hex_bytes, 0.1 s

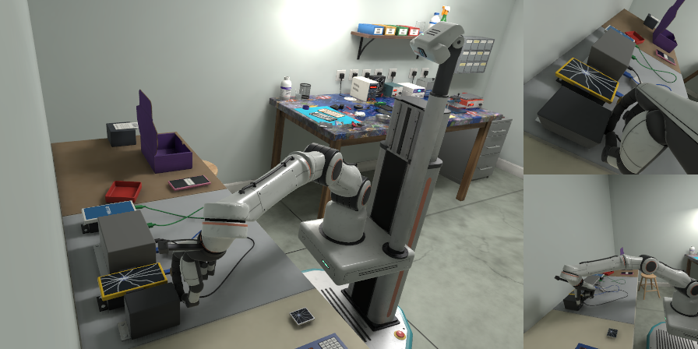R -126 687 712, -6 98 -19, -42 15 90, 0, tips 22 53 155, 29 76 157, 10 63 90, -14 61 79, -31 59 72. Base. Camera 727, 4 44 90, 100 -8 0

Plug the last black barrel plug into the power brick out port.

80A8047FD800800800FF4800800800800800800800800800800800800800800800800800800
